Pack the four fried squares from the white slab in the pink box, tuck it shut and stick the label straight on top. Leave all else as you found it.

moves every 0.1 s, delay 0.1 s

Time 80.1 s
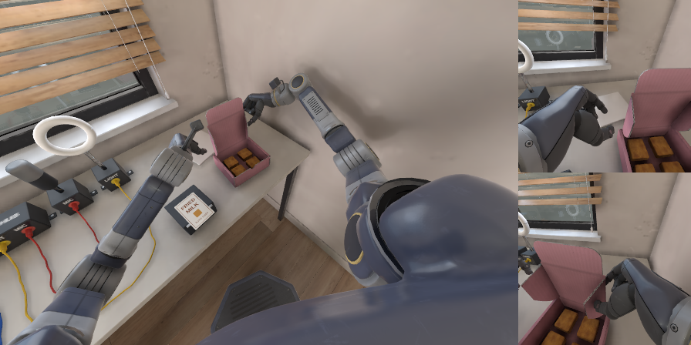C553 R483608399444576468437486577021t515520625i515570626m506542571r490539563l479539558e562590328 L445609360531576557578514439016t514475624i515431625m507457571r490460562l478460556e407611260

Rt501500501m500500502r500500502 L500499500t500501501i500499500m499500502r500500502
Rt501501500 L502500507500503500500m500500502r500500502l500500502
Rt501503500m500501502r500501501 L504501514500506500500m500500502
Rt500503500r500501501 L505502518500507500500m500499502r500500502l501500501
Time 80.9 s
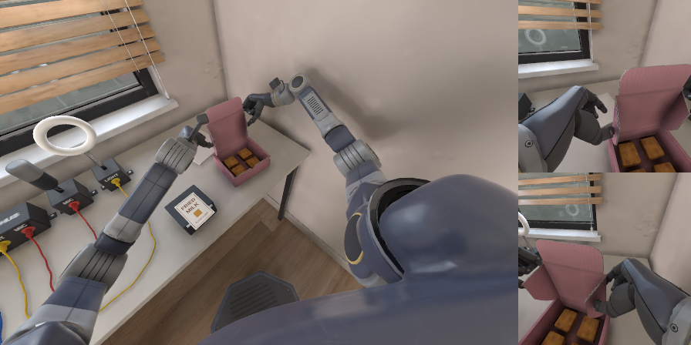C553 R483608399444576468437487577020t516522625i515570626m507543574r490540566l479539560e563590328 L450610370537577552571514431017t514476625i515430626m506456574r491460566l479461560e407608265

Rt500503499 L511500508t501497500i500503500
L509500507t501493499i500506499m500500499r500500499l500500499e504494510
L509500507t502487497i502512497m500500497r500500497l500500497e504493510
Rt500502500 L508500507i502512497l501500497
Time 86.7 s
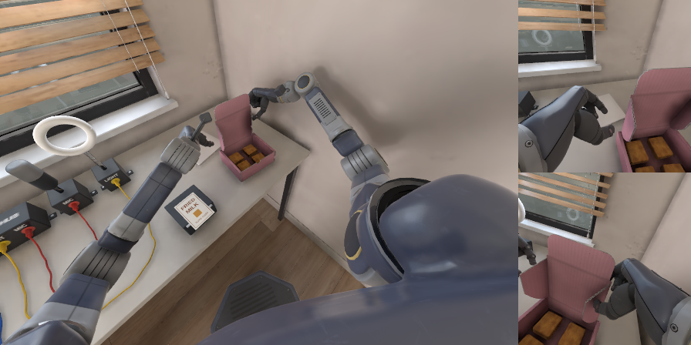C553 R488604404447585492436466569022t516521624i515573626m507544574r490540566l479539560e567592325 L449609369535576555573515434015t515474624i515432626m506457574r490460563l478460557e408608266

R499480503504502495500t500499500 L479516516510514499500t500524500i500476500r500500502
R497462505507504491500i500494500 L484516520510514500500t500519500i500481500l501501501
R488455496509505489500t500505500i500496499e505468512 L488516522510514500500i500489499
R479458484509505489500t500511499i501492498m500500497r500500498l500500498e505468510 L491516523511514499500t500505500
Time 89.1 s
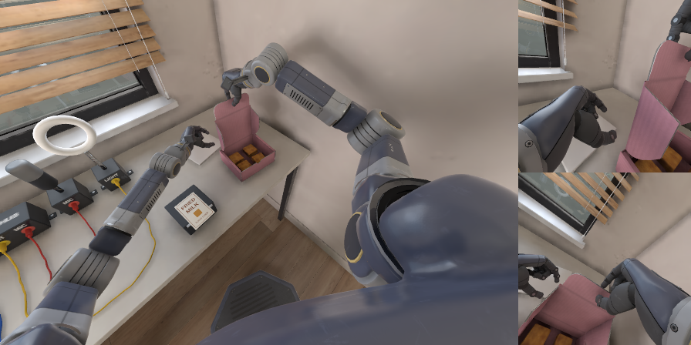C553 R473586395480595524439469573006t516532624i515563625m507544574r490540566l479539559e567571333 L445622386555562555547532417025t515482625i515429625m506457574r490460566l479461559e404607262

Rt501512496i502488497m500500498r500500498l500500498 L503494488494493501500t501493498i501510498m500500499r500500499l500500499
Rt499504500i500497500m499500500r499500500l500499500 L502493488494493501500t500497500i499502500m500499501r500500501l500500501
Rt499501501i500499501 L503493488495493500500t500491499i500506499m500499500r499500500l500499500
R500498498t499495501i499504501r500500501 L503493488495493500500t501482496i502515496m500499498r500500498l500500498
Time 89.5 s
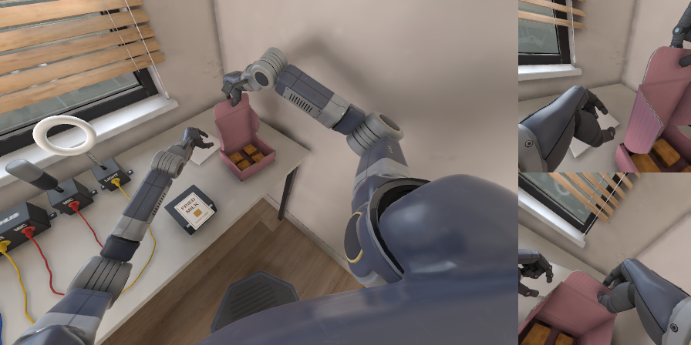C553 R473587395480595524439469573000t516538623i516557624m506544573r490540565l479539559e567572333 L446620382549567555555525421017t515477624i515434625m506457574r490460566l479461559e410613260

Rt501510496i502489496m500500499r500500499l500500499 L503494488494493500500t500497500i500502500m500500501r499500500l500501500
Rt503522491i504477490m500500497r500500497l501500497 L504494488494493500500t500504501i499493501m500500501r500500501l500501501
R500499498t500501501i500500501m500500501r500500501l501500500 L508493490495493501500i498488503
Rt500502500i499499500m500500501r500500501 L510493492495493501500
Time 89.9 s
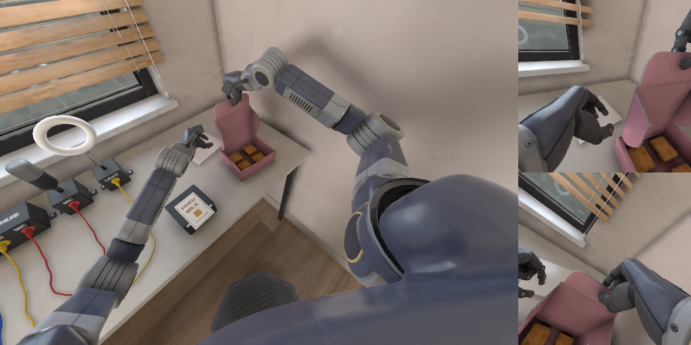C553 R473587395480595524439469573000t516541622i518554623m506544572r490540564l479539558e567572333 L447618377543572555564518425012t515473624i516435625m506456574r490460566l478461559e413615260

Rt501513495i501488494m500500499r500501499l500501499 L512493493495493501500
Rt503524488i504476487m500500497r500500497l500500497 L514494495495494500500
Rr500500497 L518496503497496500500
Rt503524488i505477488m500500497r500500497l501501498 L521498511t500498500i500501500
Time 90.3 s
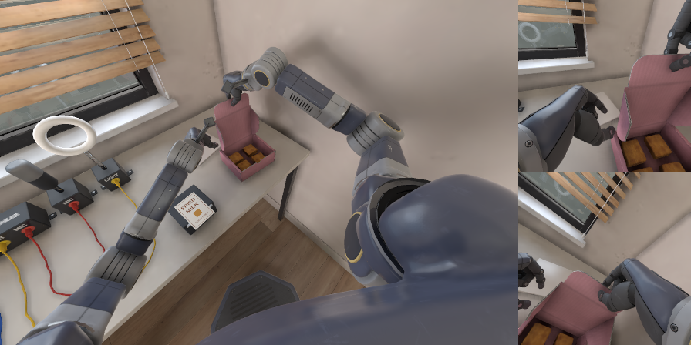C553 R473587395480595524439469573000t516542622i517554623m506544571r490540563l479539557e567572333 L453615375537576553571514431017t515476624i515431626m506456574r490460566l478461560e416613265

Rt503523489i504476488m500500497r500500497l501501498 L518499512
Rm500500497l501501498 L512499509t500496500i500503500
Rm500500497r500500497l500500498 L509500508t501493498i501508498m500500499r500500499l501500499
L509500508t502486497i502515496m500500497r500500497l501500497
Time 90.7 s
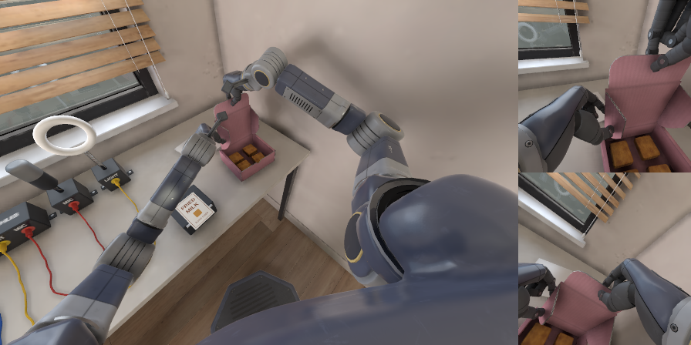C553 R473587395480595524439469573000t515542622i517554624m506544568r490540560l479540554e567572333 L459615380537577553571514431013t514473624i515433626m506456574r490460566l478461560e420610271

Rm500500497r500501497l500500498 L507500507500500500500t503478493i503523492
L506499506t503480493m500500497r500500497
Rm500500497l500501498 L506499506t503482493i504521491m500500497r500500497l501499497
L505498505t503484493i504519491m500500497
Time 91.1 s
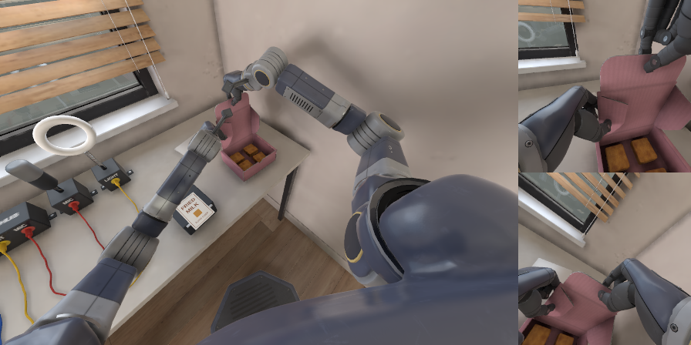C554 R473587395480595524439469573000t515542622i517554624m506544565r490541557l479540552e567572333 L462616383536577553571513431000t515461621i517445623m506456571r490460563l479461557e423608274

Ri505476487m500501498r499501499 L502498504t502483493m500500497r500500497
L501499503t503481492i504520491m500500497r500500497l500500498
Lt503480492i504520491m500500497l500500498
Rr500502499l500501500 Lm500500497r500499497l500500498
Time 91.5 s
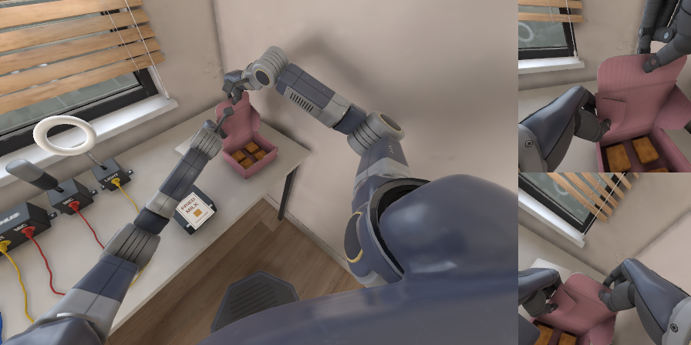C553 R473587395480595524439469573000t514542622i516554624m506545563r490542556l478541551e567572333 L462616385536577553571513431000t515460621i517446622m506456567r490460560l479460554e423607276

L500499498t503481492i504519491m500500497l500499498
L499499495t502487495i502513495m500500498
L498499493t501496498i501505498m500500501r500500501l500500501
L497499492t500501500i500500499
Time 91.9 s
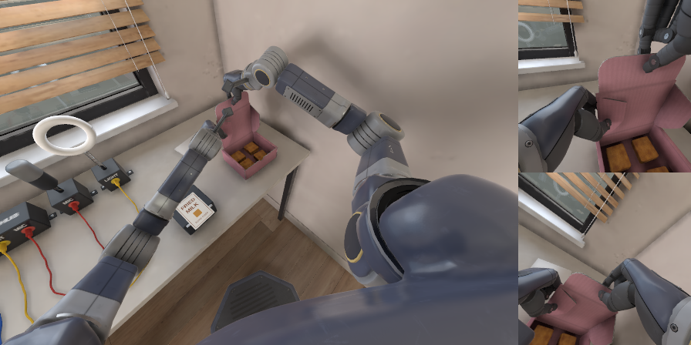C554 R473587395480595524439469573000t515542622i517554624m506545563r490543556l478542551e567572333 L462616384536577553571514431000t515460622i516445623m506456564r490459557l479459552e423607275

R498500497500500500500 L494498490t500502500i500499499r500501501
L491498487t499500500i500501500e491504492
L488499486t499499499i500501499
L487500487t500504500i500497500m500500501r500500501
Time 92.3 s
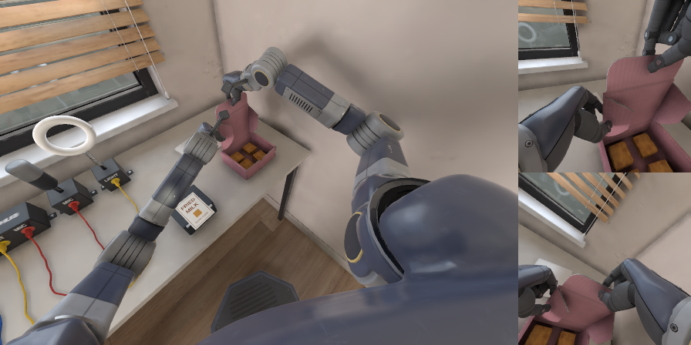C553 R473587394480595524439469573000t515542622i517554624m506545563r490543556l478542551e567572333 L459615380536576553571514431000t514464622i516442624m506456566r490460559l478460553e421609272

L484501487t501512501i500489501m500500502r500500502l500500502
L482501487t501512502i499488502l500500503
L488501491t500509502m500500502r500499504l500500503
L495500496m500500502r500500504l500500503
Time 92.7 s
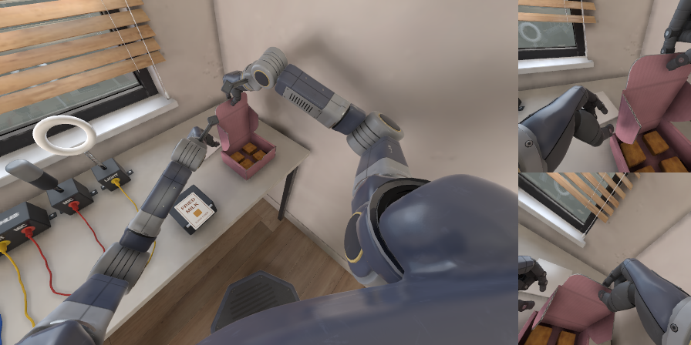C553 R473587395480595524439469573000t515542622i517554624m506545563r490543556l478542551e567572333 L453616375537576553571514431014t515473623i516432625m506456567r490460561l478460555e418612267

L499500498t500502501m500500502r500499503
Lm500500502r500500502l500500502
Li499499500m500500502r500500502
L500499499m500500502
L499500501501501500500t500505500i500495501m500500502l501501501
L493505509505506500500t500513500i500487501m500500502
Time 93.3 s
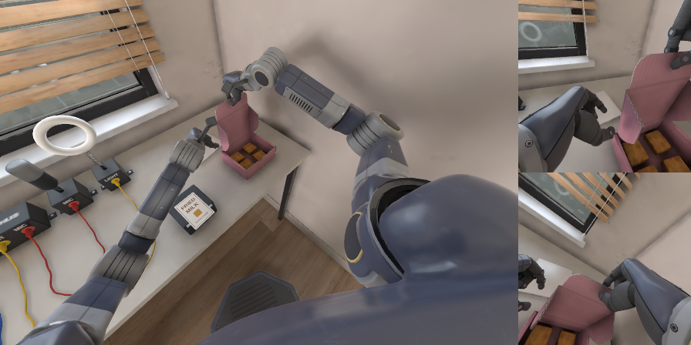C553 R473587395480595524439469573000t515542622i517554624m506545563r490543556l478542551e567572333 L452616375537577553571514431018t515476624i515430625m506456571r490460565l478460558e417613266

L486510517510511500500t500521500i500480500m500500502
L482512521512513499500t500520500i500481500m500500503e486500490
Rt505522489 L483512522513514499500e484494495
L489512525513514499500e485488504
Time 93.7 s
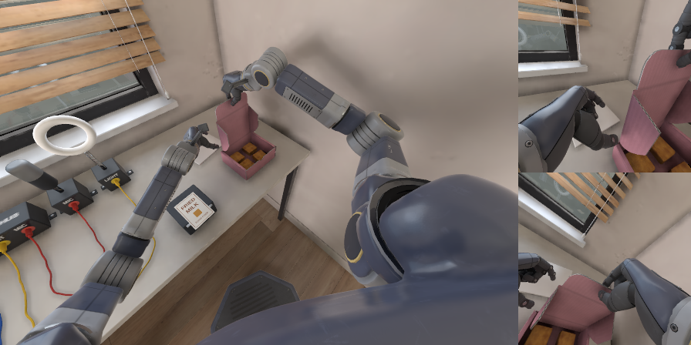C553 R473587395480595524439469573000t515542622i517554624m506545563r490543556l478542551e567572333 L448619382544570556561522424046t515495625i515411626m506456573r490460566l479461559e414614263

L496512526513513499500e484480514
L501510525512511499500
L504509523510510500500
L505508520509508500500
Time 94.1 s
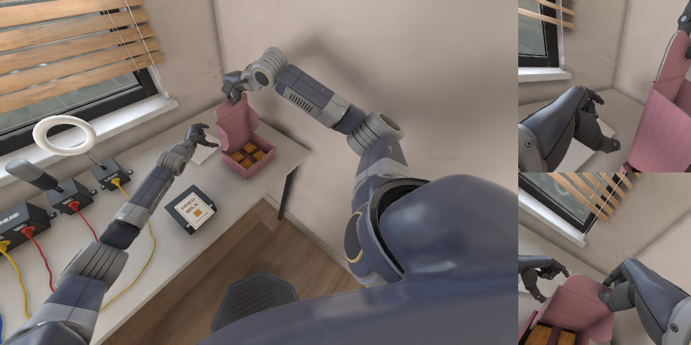C553 R473587395480595524439469573000t515542622i517554624m506545563r490543556l478542551e567572333 L447624393556559558546535419055t515501625i515406626m506456575r490460566l479461559e407606267

L507507515
L513507510
L517509508500500500500
L517510508
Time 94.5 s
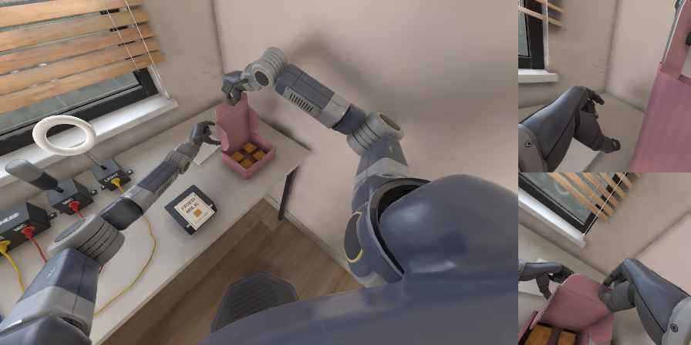C554 R473587394480595524439469573000t515542622i517554624m506545563r490543556l478542551e567572333 L451628401561555558540542418055t515501625i515406626m506456575r490460566l479461559e408596277

L517509509
L516508508
L514506506
L512504504
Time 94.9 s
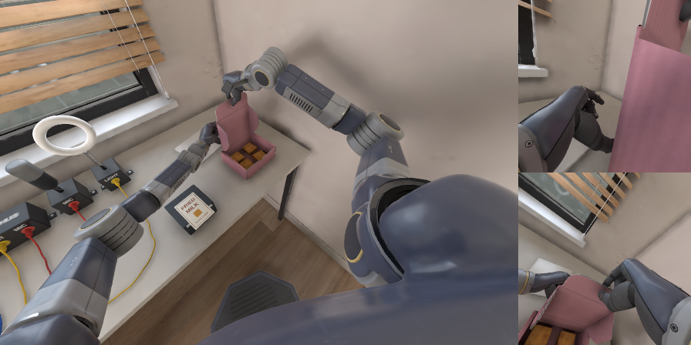C554 R473587394480595524439469573000t515542622i517554624m506545563r490543556l478542551e567572333 L458633405561555558540542418055t515501625i515406626m506456575r490460566l479461559e418595282

L511503503
R500499498501500501500 L510503501
R503500496505497504500 L507501498
R505501494508495507500
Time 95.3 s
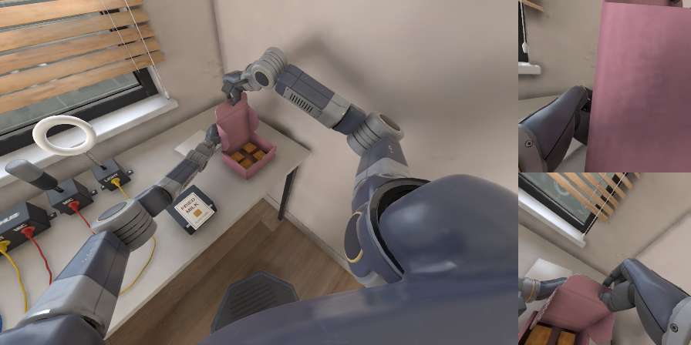C554 R473587394480595524439468573000t515542622i517554624m506545563r490543556l478542551e567573333 L463635407561555558540542418055t515501625i515406626m506456575r490460566l479461559e424595285

R506502494509495509500 L501499496
R505503494509495509500e514522485 L501498497
R505503494509495508500e514520484
R506505494509495509500
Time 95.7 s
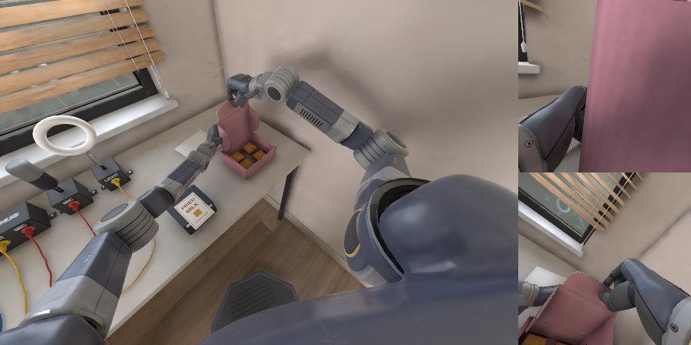C553 R474588393467588534439452563000t515542622i517554624m506545563r490543556l478542551e574582327 L464635407561555558540542419055t515501625i515406626m506456575r490460566l479461559e424595285

R508507492511497511500
R509509490512499512500 L500499498
R509511490512500513500t504520491i505474486
R508513491512500513500
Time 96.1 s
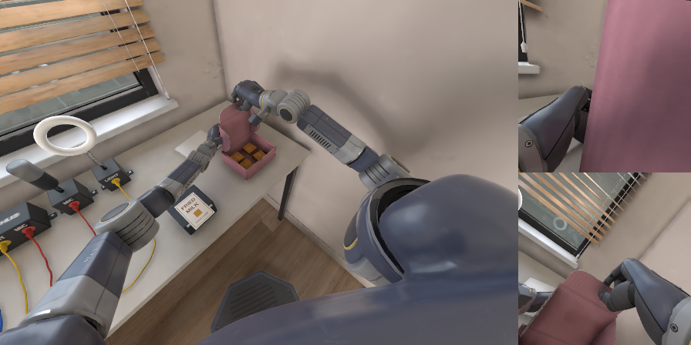C553 R477589390452575546446434551000t516543622i516555624m506545563r490543556l478542551e579595316 L464635407561555558540542419055t515501625i515406626m506456575r490460566l479461559e425595285

R507515492511500511500
R506516493509500510500
R504518495508500509500
R504521495508500509500t504517492
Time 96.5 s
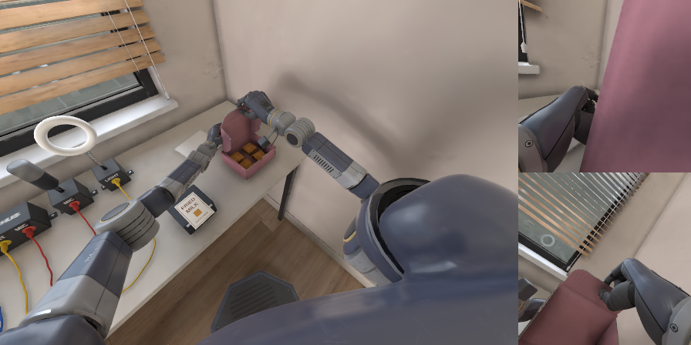C553 R481591387439555557460417538000t516545621i517556624m506545563r490543556l478542551e582607303 L464635408561555558540542419055t515501625i515406626m506456575r490460566l479461559e425595286

R504526495508500509500
R504528494507500507500t503511495i504475488
R504523495t502508497i503480491
R503518495499499499500t501506498i501489496
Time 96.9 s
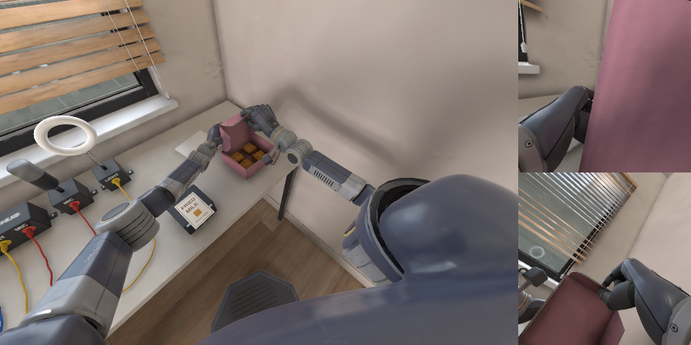C553 R484597385433538564473407527000t516543622i517555624m506545563r490543556l478542551e585608297 L464635407561555558540542418055t515501625i515406626m506456575r490460566l479461559e425595286

R503515495498500497500t500505499i500499500
R503515495497500496500t500503499i500503501
R503516496496500496500t500502498i500502500
R503515497496500495500t500503498i501497499
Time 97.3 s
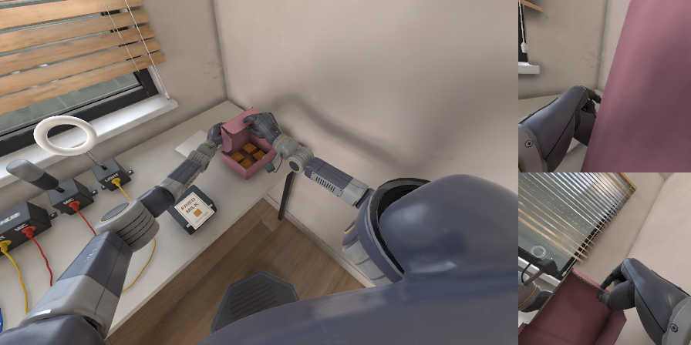C553 R486603383433539563472408527000t516540624i516561626m506545563r490543556l478542551e587608295 L464635407561555558540542419055t515501625i515406626m506456575r490460566l479461559e425595286

R503514497496500495500t500501499i501495499
R503506497495500494500t500494500i501498498m500500502r500499501l500499501
R502486497492500492500t499488501i500499498r500499502l500500503
R501465497490500490500m500499507r500498506l501498505
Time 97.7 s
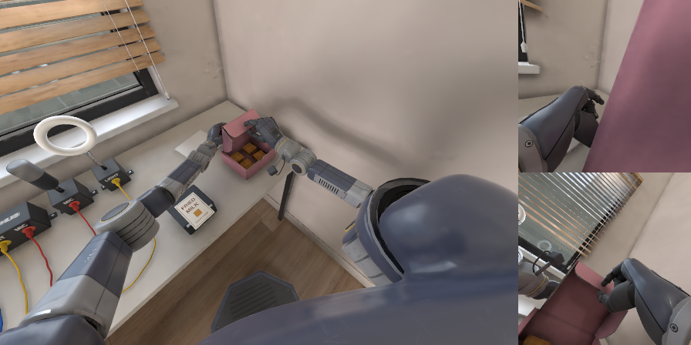C553 R487607381436546561467411532002t516539623i516566626m506545563r490543556l478542551e589607293 L464635407561555558540542419055t515501625i515406626m506456575r490460566l479461559e425595285

R499454498488499488500t499489501i499506499m500500506r500499504l501499503
R496455500488499486500t500492501i499507499l501497504
R492466504489500487500i499506500m500501503r500498504
R490477508489501488500t500495501m500500502l501499503
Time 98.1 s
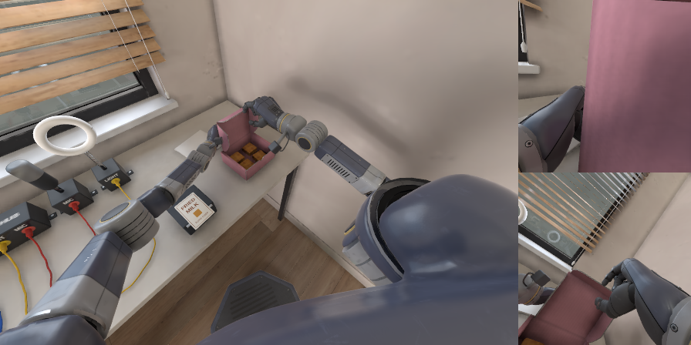C553 R487590381445566551452425545017t515525624i516570624m506545570r490541561l478540555e590600301 L464635407561555558540542419055t515501625i515406626m506456575r490460566l479461559e425595285

R489482509489501488500t500497500i500501501m500500502
R490484507491500490500m500500502r500500502
R494490503495500494500l500500501
R498496500m500499501
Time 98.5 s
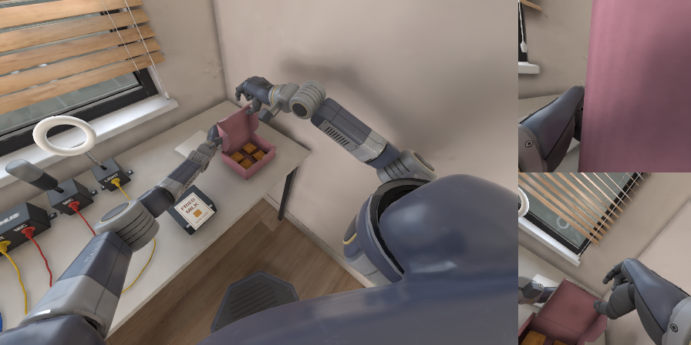C554 R484582384458581540441442556024t515521624i515574625m506545572r490539564l479539558e586585317 L464635407561555558540542418055t515501625i515406626m506456575r490460566l479461559e425595285

Rm500499501r500501501l500500501
hold
Rm500500501
Rm500500501
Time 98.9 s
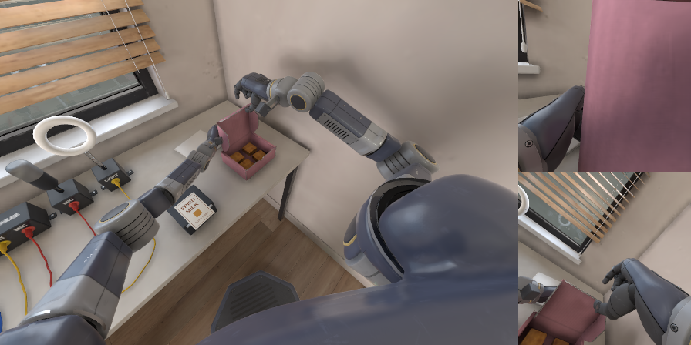C553 R483582384459583538440444557023t515521624i515574625m506544574r490540566l479539559e586583318 L464635407561555558540542418055t515501625i515406626m506456575r490460566l479461559e424595285

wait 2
R500499498 L500499497
hold
L500499497
L500498497
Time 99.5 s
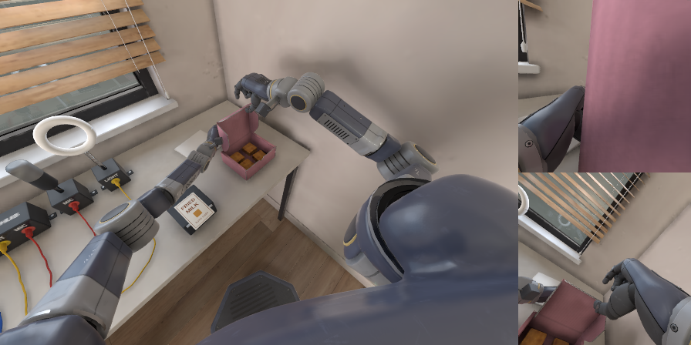C554 R483582384459583539440444557023t515521624i515574625m506544574r490540566l479539560e586583318 L464635407561555558540542419055t515501625i515406626m506456575r490460566l479461559e424595285

hold
hold
R493500505496500496500e494485512
R484500514492500492500e481470526
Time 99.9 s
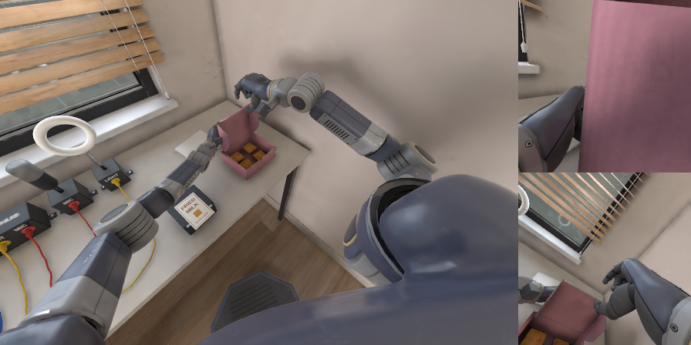C553 R483582385460583538439445557023t515521624i515574625m506544574r490540566l479539560e586583318 L464635407561555558540542418055t515501625i515406626m506456575r490460566l479461559e424596285

R478499519490500489500
R477499519489501488500
R482505514490501489500
R489513507492500491500
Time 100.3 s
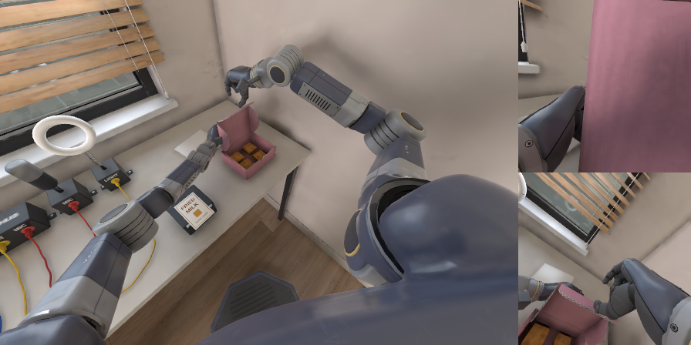C554 R475582392474594524432465565023t515521624i515574625m506544574r490540566l479539560e575569329 L464635407561555558540542418055t515501625i515406626m506456575r490460566l479461559e424596284

R499516499495500494500
R508513491497500497500
R512512488498500498500e510503495
R511512488499500498500
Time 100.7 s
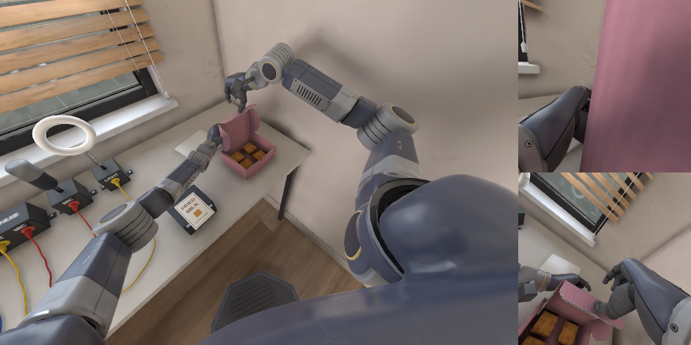C554 R476589391482597516430476567023t515521624i515574625m506544574r490540566l479539560e571567332 L464635407561555558540542418055t515501625i515406626m506456575r490460566l479461559e424596284

R511514488
R511516488t499498500
R510517488
R509517489
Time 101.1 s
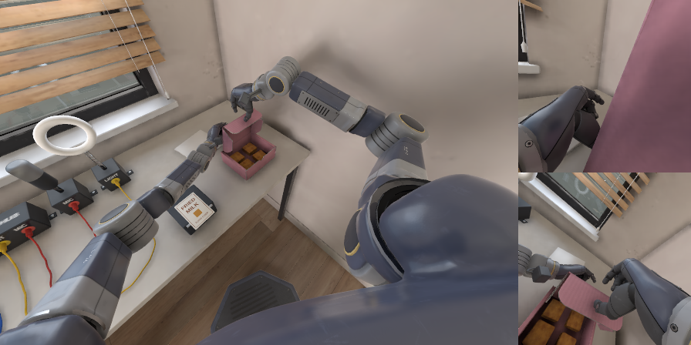C553 R481595387483597516429477567023t515522624i515574625m506544574r490540566l479539560e576570329 L464635407561555558540542418055t515501625i515406626m506456575r490460566l479461559e424596285

R510518489501500501500
R511518489503500504500t500498501e516519484
R511518489505500506500e518524479
R511518489506500506500e516526477
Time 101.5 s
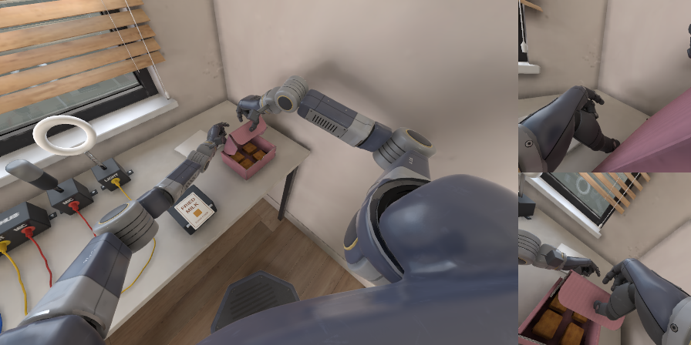C553 R486603383480596519430472566024t515520624i515574625m506544574r490540566l479539560e582576323 L464635407561555558540542418055t515501625i515406626m506456575r490460566l479461559e424596285

R510519489507500507500t499499500e514529474
R509519490508500508500t499500500
R508519490509500509500
R508519491509500509500t500501500
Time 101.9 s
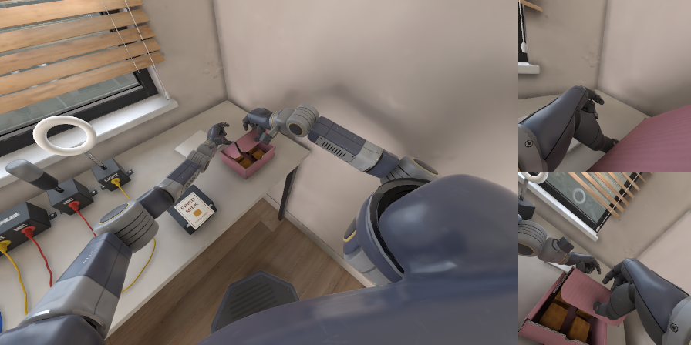C553 R490610379470591529434458563026t514518625i515574625m506544574r490540566l479539560e589589312 L464635407561555558540542419055t515501625i515406626m506456575r490460566l479461559e424596285

R507518492508500508500t500502500
R505517493506500506500
R504517494504500504500t501502500
R503517495503500503500t501502500
